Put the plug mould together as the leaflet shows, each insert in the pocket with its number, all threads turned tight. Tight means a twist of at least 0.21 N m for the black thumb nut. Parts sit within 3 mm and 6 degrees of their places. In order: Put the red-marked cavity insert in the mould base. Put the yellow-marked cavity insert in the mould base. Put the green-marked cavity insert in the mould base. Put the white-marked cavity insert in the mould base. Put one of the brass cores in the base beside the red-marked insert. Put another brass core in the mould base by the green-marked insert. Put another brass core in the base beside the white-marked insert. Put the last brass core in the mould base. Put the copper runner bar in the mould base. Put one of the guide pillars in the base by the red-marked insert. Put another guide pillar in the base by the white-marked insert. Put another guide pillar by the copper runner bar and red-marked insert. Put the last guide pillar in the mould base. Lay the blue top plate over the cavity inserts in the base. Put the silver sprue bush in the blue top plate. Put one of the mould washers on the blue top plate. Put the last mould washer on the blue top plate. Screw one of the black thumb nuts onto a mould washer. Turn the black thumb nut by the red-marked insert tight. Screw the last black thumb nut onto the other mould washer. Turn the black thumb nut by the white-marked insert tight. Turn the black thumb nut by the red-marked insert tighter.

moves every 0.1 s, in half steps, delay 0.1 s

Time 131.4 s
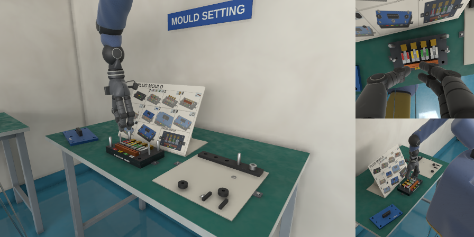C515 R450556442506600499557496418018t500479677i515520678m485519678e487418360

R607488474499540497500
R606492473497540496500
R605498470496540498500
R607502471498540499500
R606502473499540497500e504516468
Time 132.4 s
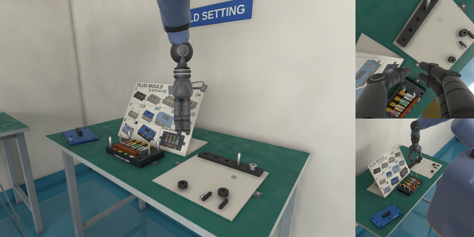C515 R509557426502600493485494401018t500479677i515520678m485519678e489423337

R606514473497538496500
R604516472497540496500
R600516475499538497500e507532524
R593518475498536499500e506530531
R582516479499530497500
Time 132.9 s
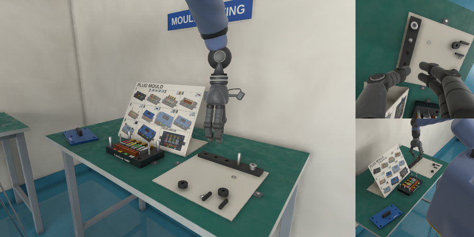C515 R540562418499600491448492415018t500479677i515520678m485519678e491432341

R556516485499522497500
R533512490499514497500
R513504498
hold
hold
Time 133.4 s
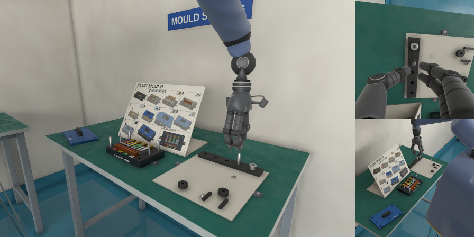C515 R552566415498600491435492424018t500479677i515520678m485519678e492436343

R497496501
R497500501
R500510500
R500522500
R498528499503500499500
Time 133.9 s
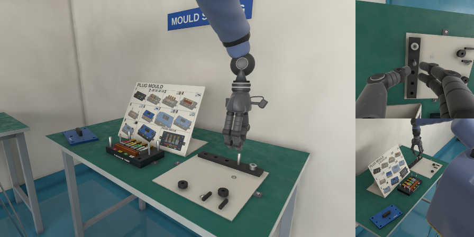C515 R552568415498600491436492424018t500479677i515520678m485519678e492438344

R497526501
R497524501
R497522501
R497516501
R497510501
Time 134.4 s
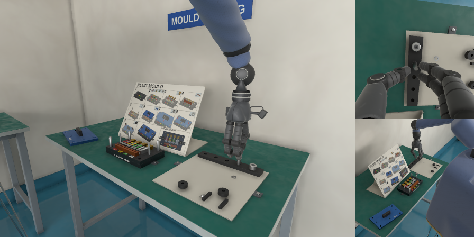C515 R552575415498600492436493424018t500479677i515520678m485519678e493442344

R496506500
R496504500
hold
R497498501
Rt500504500i500496500m500497500
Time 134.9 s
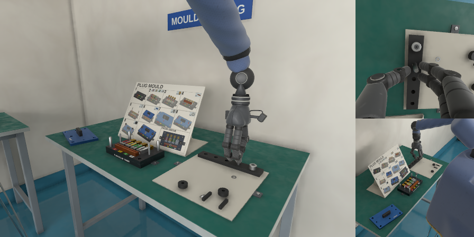C515 R552577415498600492436493424018t500479677i515520678m485519678e493443344

Rt500505500i500495500m500496500
Rt500505500i500495500m500496500
Rt500505500i500495500m500496500
Rt500505500i500495500m500496500
Rt500505500i500495500m500496500
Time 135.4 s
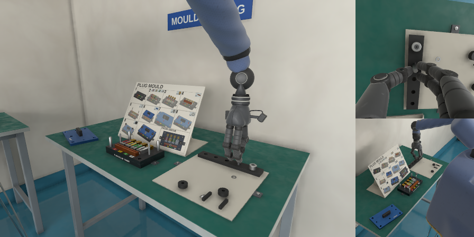C515 R552577415498600492436493424006t500485677i515514678m485514678e493443344

Rt500499500i500500499m500496501
Ri500500499m500496500
Rt500499499m500495500
Rt500506498i500496499m500499499
Rt500509497i500494498m500498498
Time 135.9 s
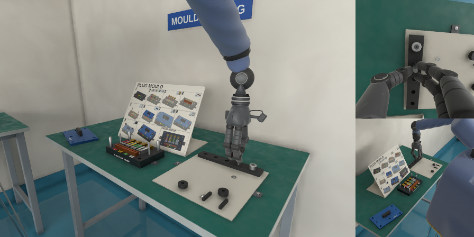C515 R552577415498600492436493424003t500486677i515514678m485508678e493443344

Rt500510497i500492498m500497498
Ri500491497
Rt500506498i500490497
hold
hold
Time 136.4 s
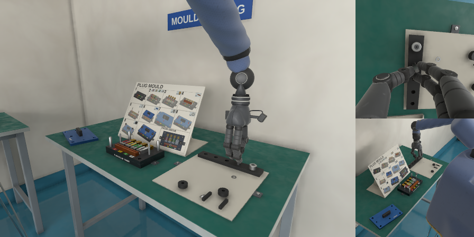C515 R552577415498600492436493424000t500489676i515514679m485505676e493443344

R497482501
R496466500500498500500
R486456501500492500500
R471456503500484500500
R446462503500470500500
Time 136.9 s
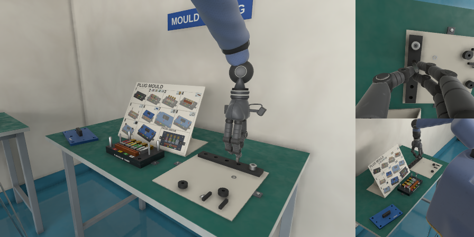C515 R551571415499600492439493421000t500489676i515514679m485505676e493440342

R424470502500458500500
R408476502500448500500e494466474
R402482504499444502500e493464480
R397488506499442502500e496488470
R398490504499444502500e498510465
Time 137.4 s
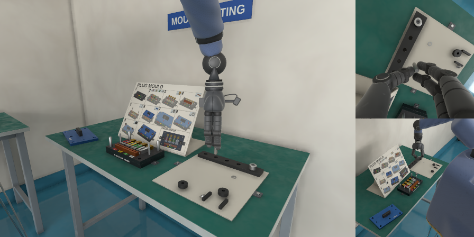C515 R526565416503600493484493402000t500489676i515514679m485505676e490429332

R401494503499444502500
R400494505499442502500
R397494506499442502500
R400496505501444503500
R400498505501444503500
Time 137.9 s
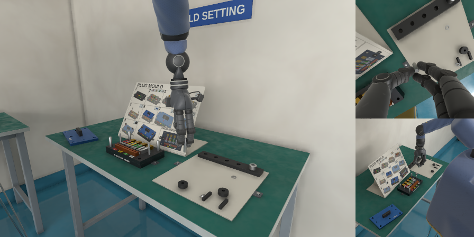C515 R502564417506600494531493405000t500489676i515514679m485505676e490427327

R400500505499442502500e504524488
R398502504499442502500
R401506503501444503500
R410504506502448501500
R420506504500456500500
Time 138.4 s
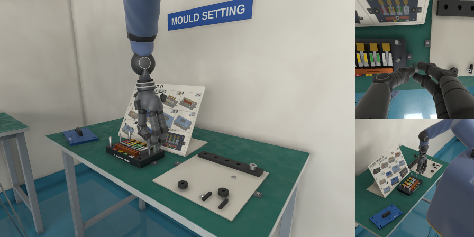C515 R476565418508600499575493434000t500489676i515514679m485505676e490429326

R440506502499468502500
R462506502499480502500
R481504501499490502500
hold
hold
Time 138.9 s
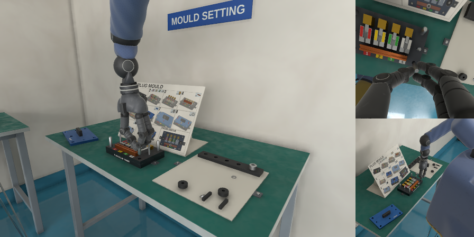C515 R465568418508600500588493453000t500489676i515514679m485505676e490431330

Ri500489496
R497498501
R495504502502500496500
R493510501502500492500
R493512501503500490500
R493512501502500492500
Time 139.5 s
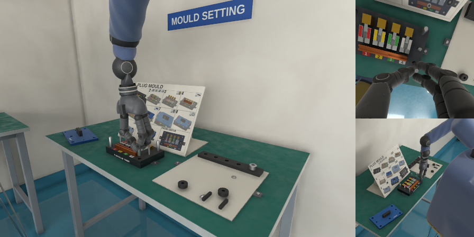C515 R464569418510599501588491453000t500489676i515514679m485505676e491432331

R494512499e502508505
R496510498
R497508501
R497508501
R497508501
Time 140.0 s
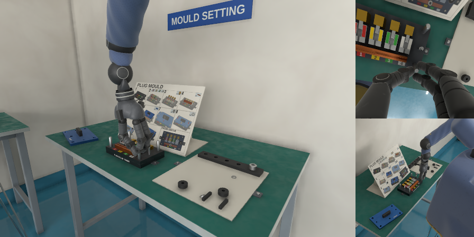C515 R464573418513599501587489452000t500489676i515514679m485505676e491433333

R497506501
hold
R497498501
hold
hold
Rt500503499i500494498
